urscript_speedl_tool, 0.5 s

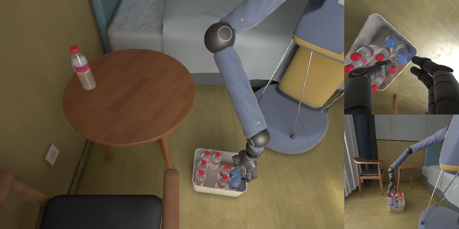R 381 1101 459, 2 100 -2, 47 -3 -88, 48, tips 0 -36 177, 15 35 178, -15 35 179. Camera 1363, 0 79 61, 100 -1 0

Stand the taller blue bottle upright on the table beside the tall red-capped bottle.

speedl(in_tool([-0.006, -0.001, 0.053, 0.00, 0.00, 0.00]), a=5)
rq_move(174)
set_thumb([0.000, 0.000, 0.000])
set_index([0.000, 0.000, 0.000])
set_middle([0.000, 0.000, 0.000])
